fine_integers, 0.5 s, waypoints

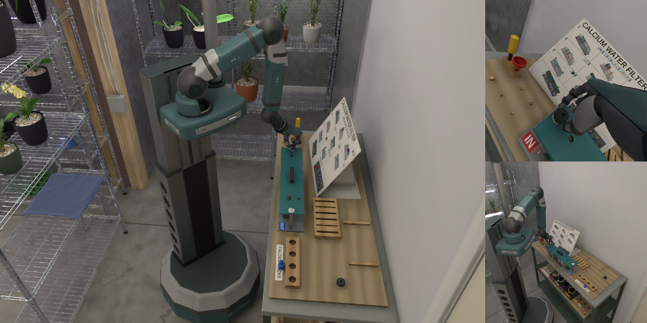R 191 403 140, -3 4 -100, 40 91 2, 5, tips 2 33 123, 25 63 125, 7 44 70. Base. Camera 1232 -623 1236, -63 45 -63, 60 80 -3
19144,40256,14004,-6406,-30346,-442,529,211,3329,12322,2486,6343,12501,674,4373,6974,0,0,0

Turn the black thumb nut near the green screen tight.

19302,40119,14008,-6395,-30353,-454,1184,1463,2572,12450,1453,6859,12520,677,4376,6913,20,0,-11
